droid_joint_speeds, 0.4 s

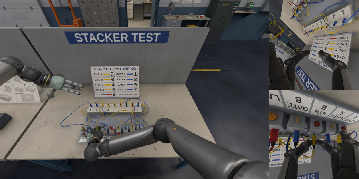R joints 51 -13 -114 76 6 -74 2, 453 264 85, 76 26 -60, -38 92 -7, 9, tips 0 -15 145, 23 78 145, 0 11 146, -23 86 142. L joints 78 63 -78 69 -69 40 -22, 614 365 314, 22 -73 -65, 61 62 -49, 23, tips 0 21 145, 23 -102 129, 0 -19 147, -23 -99 133. Torso joints 921. Base. Head 0 45. Camera 136 4 790, 70 0 -71, 0 -100 0

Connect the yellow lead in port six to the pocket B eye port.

[0.00, -0.01, -0.03, -0.02, 0.02, 0.01, 0.01, 1.00, 0.000, 0.011, -0.006, 0.000, 0.000, 0.000, 0.000, -0.014, -0.007, 0.000, 0.000, 0.000, 0.00, 0.00, 0.00, 0.00, 0.00, 0.00, 0.00, 0.82, 0.000, 0.000, 0.000, 0.000, 0.000, 0.000, 0.000, 0.000, 0.000, 0.000, 0.000, 0.000, 0.000, 0.000, 0.000, 0.000, 0.00, 0.00]
